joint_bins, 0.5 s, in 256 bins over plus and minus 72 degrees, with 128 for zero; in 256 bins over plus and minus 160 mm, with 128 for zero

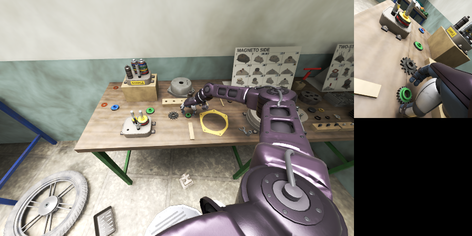R joints 74 64 -96 74 117 -39 -48, 531 -340 29, 0 0 -100, 75 66 0, 47, tips 13 9 105, 20 69 105, 5 70 105, -8 34 56, -18 33 50. Torso joints 662. Base. Head -29 49. Camera 120 -41 560, 58 -31 -75, -48 -88 0

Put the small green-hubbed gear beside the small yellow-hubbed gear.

124 126 129 124 130 130 124 132 128 132 128 128 124 128 128 123 128 128 128 128 128 128 128 128 128 128 128 128 128
